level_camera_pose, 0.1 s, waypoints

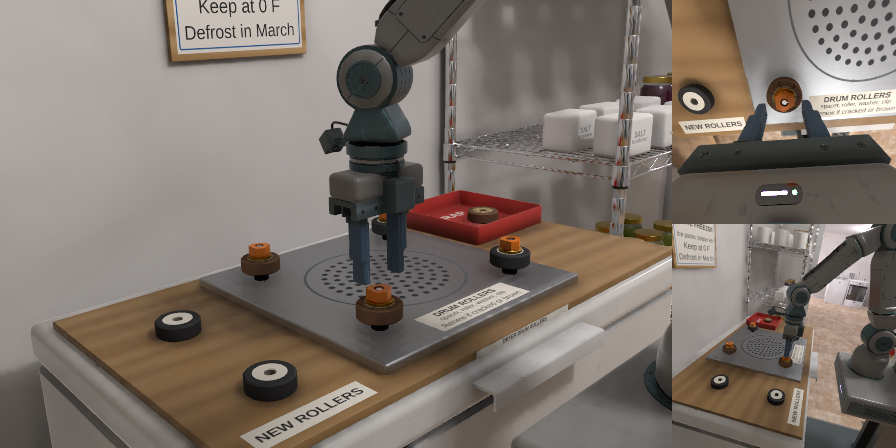R 41 276 774, 0 100 0, 75 0 66, 46. Camera 381, -1 27 96, 100 4 0
R510569443500600500575500566046

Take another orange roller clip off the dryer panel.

R510574444500600500575500566046
